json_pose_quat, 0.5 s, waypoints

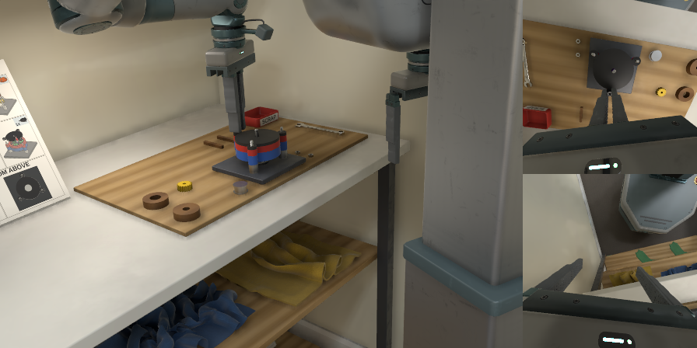R 415 -317 32, 0 0 -100, 0 100 0, 128. L 626 -6 93, -1 0 -100, -63 77 0, 9. Base. Camera -481 466 486, 83 -39 -39, -45 -89 -7
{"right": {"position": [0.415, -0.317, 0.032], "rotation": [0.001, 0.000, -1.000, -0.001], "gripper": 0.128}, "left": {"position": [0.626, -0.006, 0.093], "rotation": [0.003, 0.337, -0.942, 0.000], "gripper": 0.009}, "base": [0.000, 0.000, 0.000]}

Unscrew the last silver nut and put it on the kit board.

{"right": {"position": [0.415, -0.317, 0.031], "rotation": [0.001, 0.000, -1.000, 0.000]}, "left": {"position": [0.626, -0.006, 0.092], "rotation": [0.001, 0.558, -0.830, 0.003], "gripper": 0.024}, "base": [0.000, 0.000, 0.001]}
